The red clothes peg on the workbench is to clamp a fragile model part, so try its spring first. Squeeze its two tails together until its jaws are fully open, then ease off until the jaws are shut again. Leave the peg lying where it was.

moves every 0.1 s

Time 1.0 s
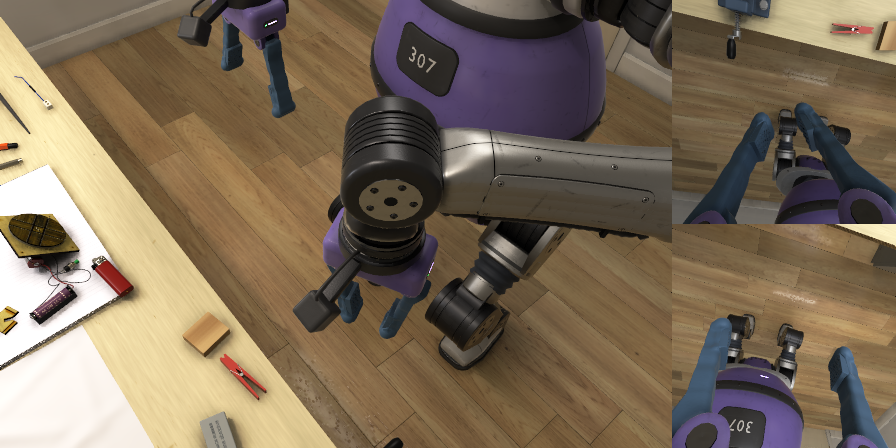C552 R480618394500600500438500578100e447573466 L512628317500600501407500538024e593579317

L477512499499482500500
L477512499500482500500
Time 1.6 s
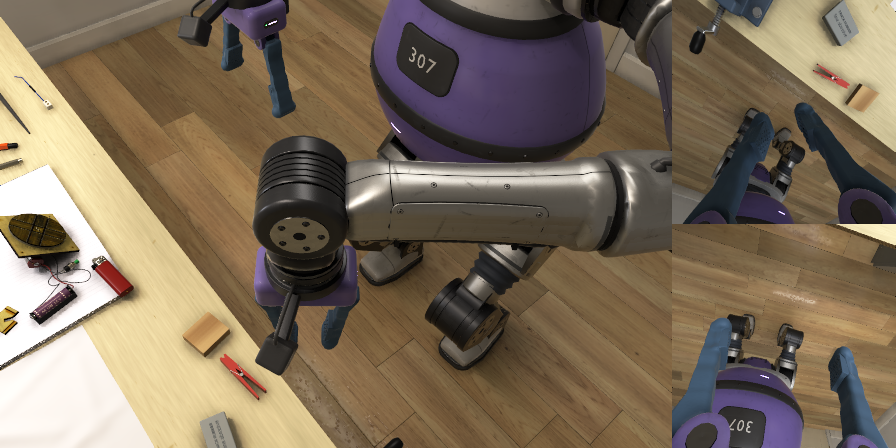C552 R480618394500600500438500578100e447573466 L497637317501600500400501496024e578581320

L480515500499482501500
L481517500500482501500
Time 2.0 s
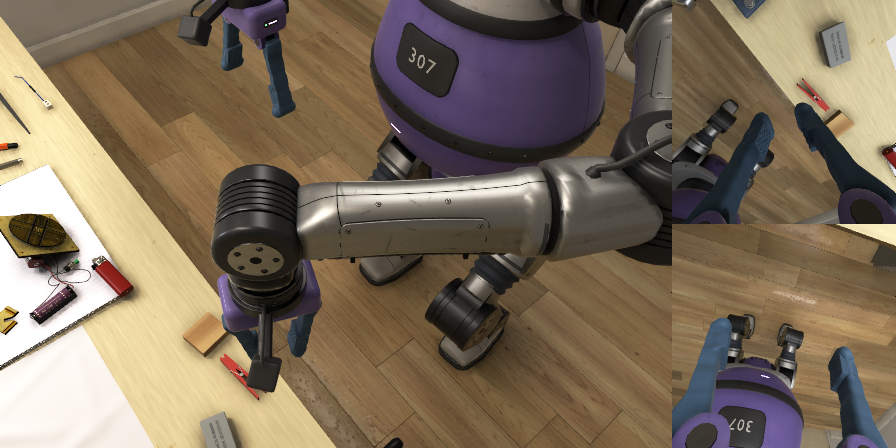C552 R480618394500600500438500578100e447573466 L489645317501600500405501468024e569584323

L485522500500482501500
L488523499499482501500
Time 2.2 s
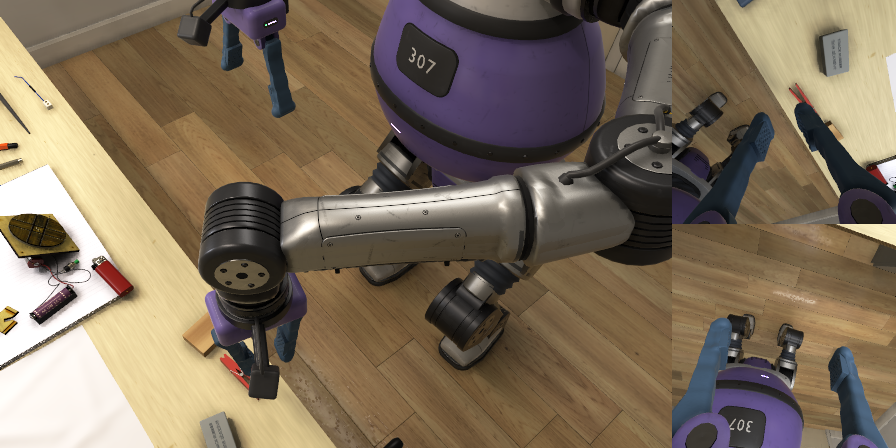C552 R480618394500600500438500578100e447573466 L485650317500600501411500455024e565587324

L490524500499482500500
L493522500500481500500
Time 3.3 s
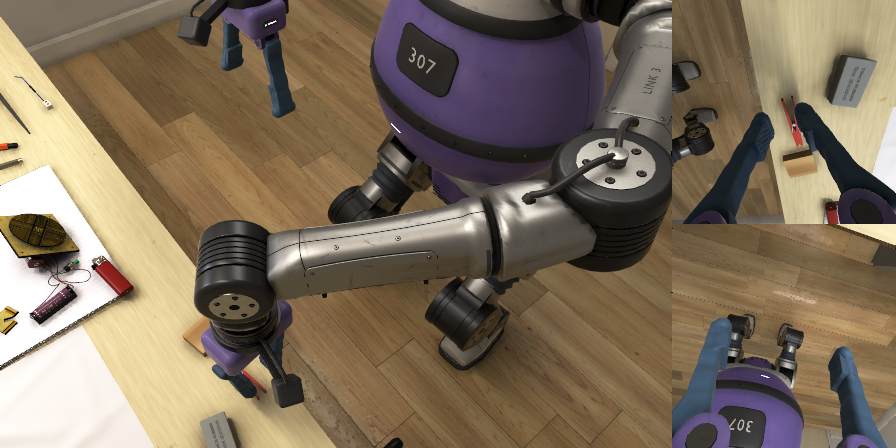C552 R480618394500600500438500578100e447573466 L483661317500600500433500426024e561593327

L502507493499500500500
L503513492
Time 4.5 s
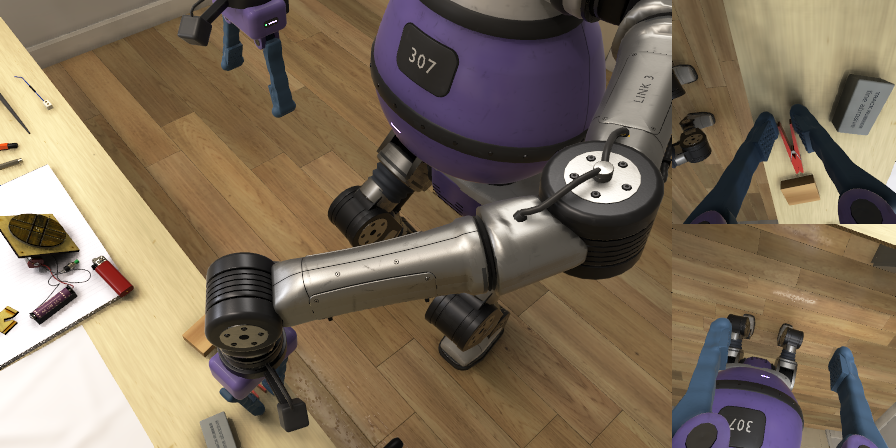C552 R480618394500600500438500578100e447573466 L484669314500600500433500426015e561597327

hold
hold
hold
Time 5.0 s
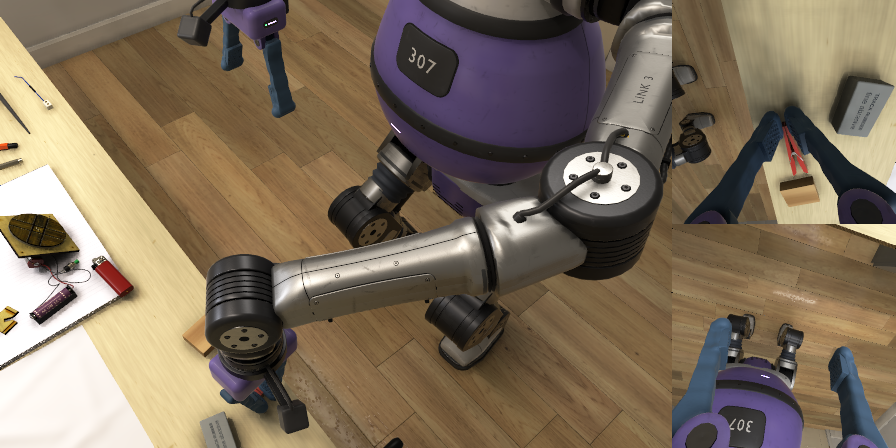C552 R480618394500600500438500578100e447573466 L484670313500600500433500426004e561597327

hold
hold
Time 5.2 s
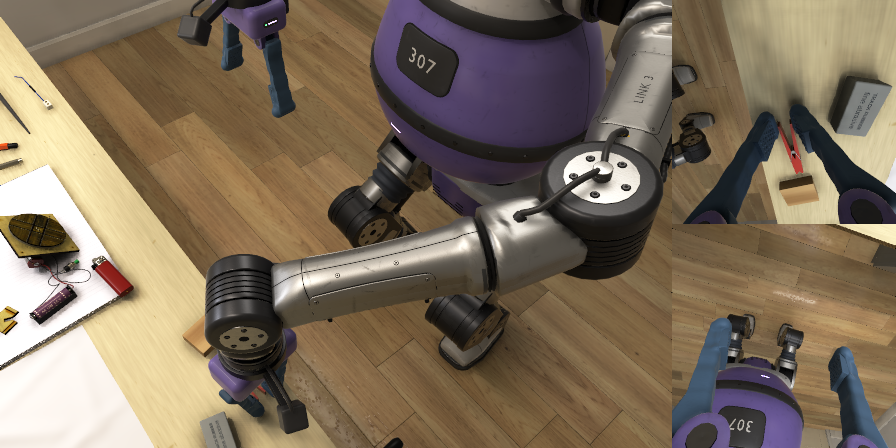C552 R480618394500600500438500578100e447573466 L484669313500600500433500426015e561597327

hold
hold
L500497501500500500525
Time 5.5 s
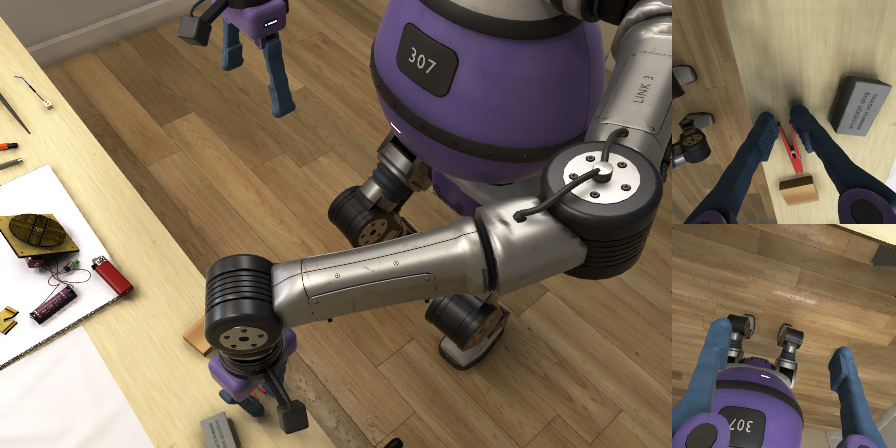C552 R480618394500600500438500578100e447573466 L484669313500600500433500426019e561597327

L500491501
L500482500
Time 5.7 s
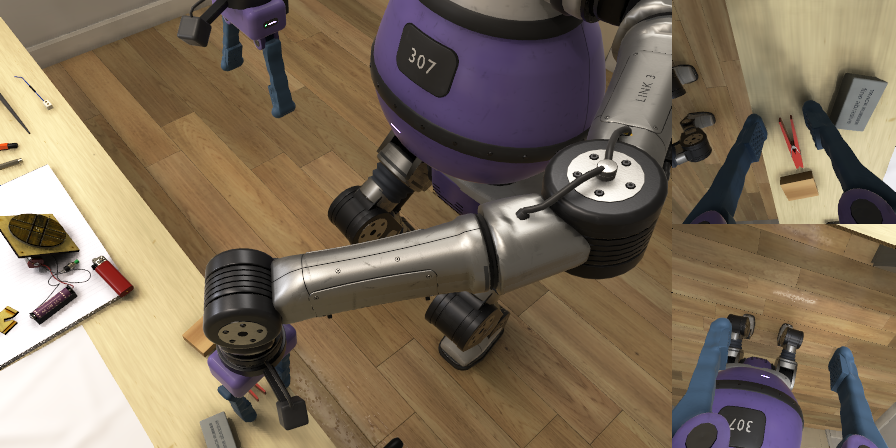C552 R480618394500600500438500578100e447573466 L484667314500600500433500426040e561596327

L501474501
L502468504
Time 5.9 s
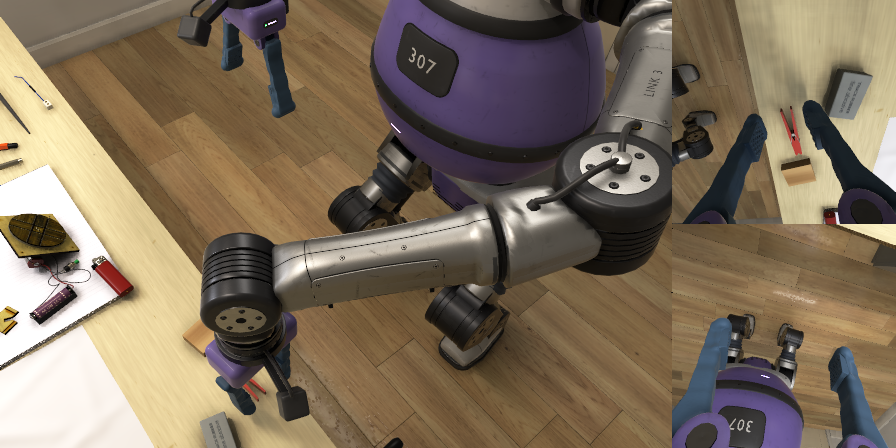C552 R480618394500600500438500578100e447573466 L484662314500600499433499426040e562594326

L503464506
L505464508
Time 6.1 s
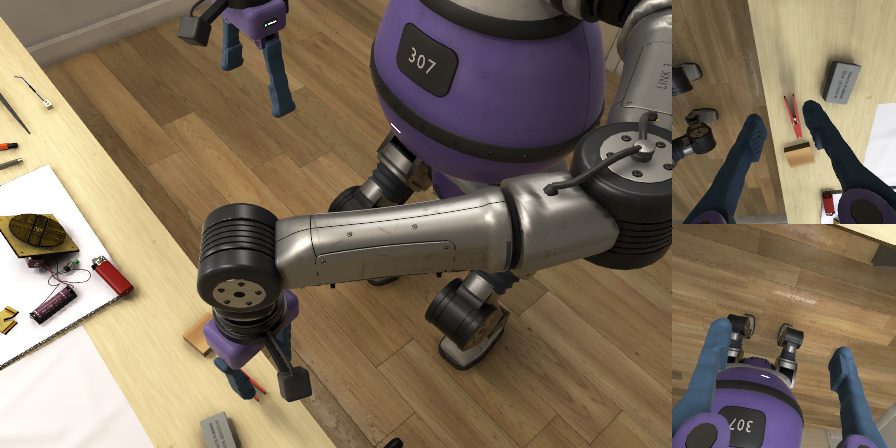C552 R480618394500600500438500578100e447573466 L485652316499600499433499426040e564590325

L506467509
L505476508
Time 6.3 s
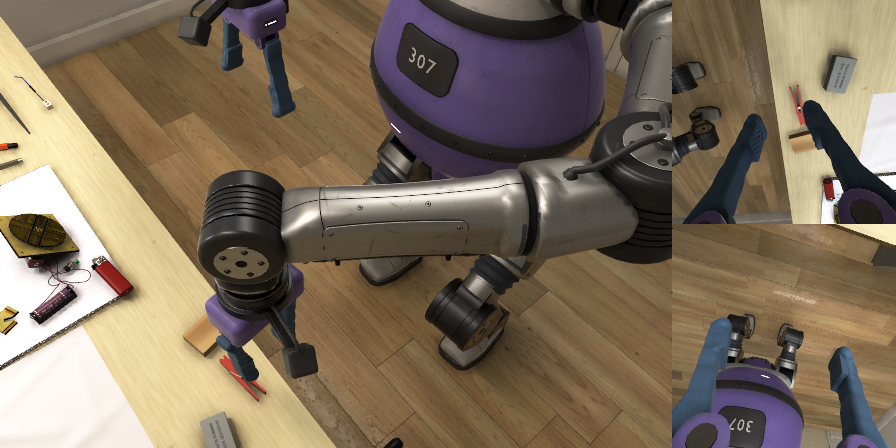C552 R480618394500600500438500578100e447573466 L486645318499600499433499426040e566586324

L503484506
L502492504
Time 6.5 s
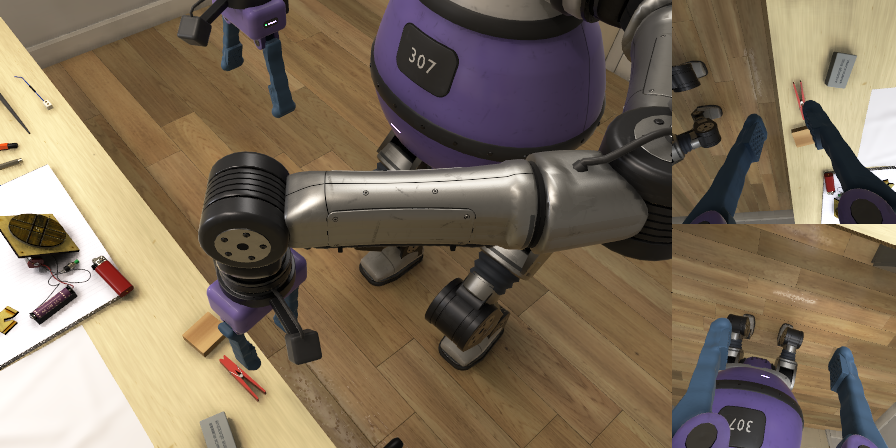C552 R480618394500600500438500578100e447573466 L487642319499600499433499426040e567584324

hold
hold
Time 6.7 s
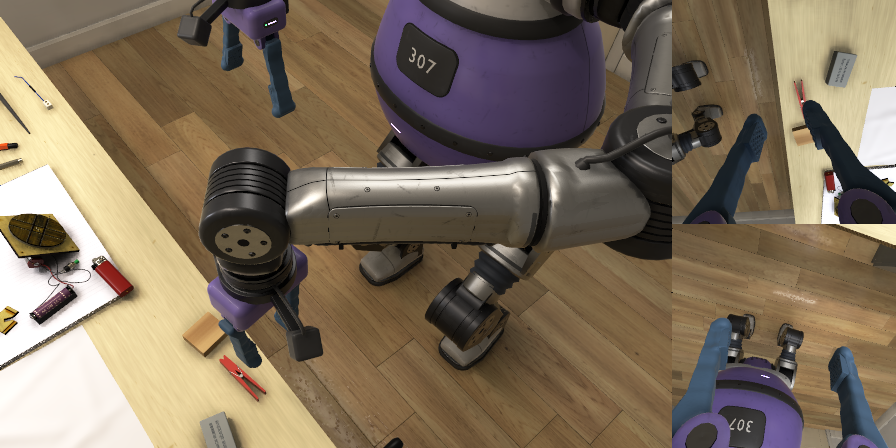C552 R480618394500600500438500578100e447573466 L487642319500600500433499426040e567584324

hold
hold
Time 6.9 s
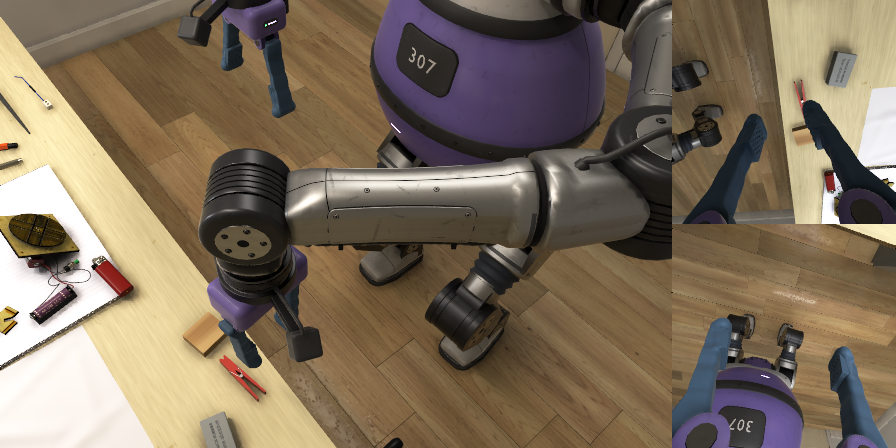C552 R480618394500600500438500578100e447573466 L487642319500600500433500426040e567584324

hold
hold
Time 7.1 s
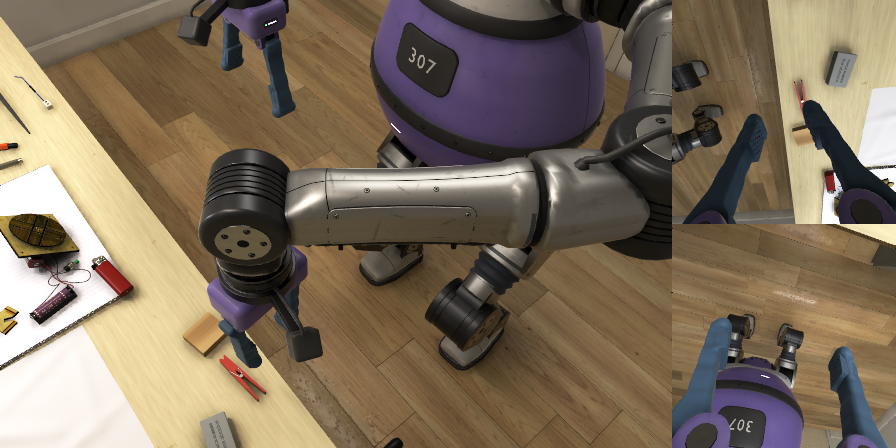C552 R480618394500600500438500578100e447573466 L487642319500600500433500426040e567584324

hold
hold
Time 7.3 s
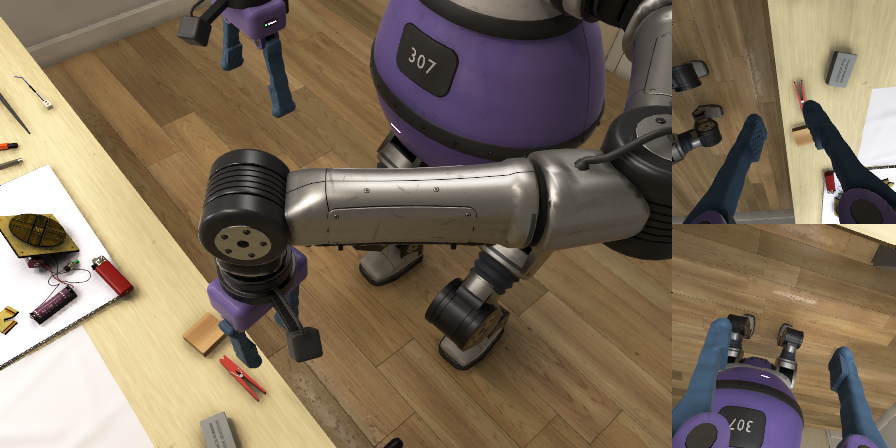C552 R480618394500600500438500578100e447573466 L487642319500600500433500426040e567584324

done
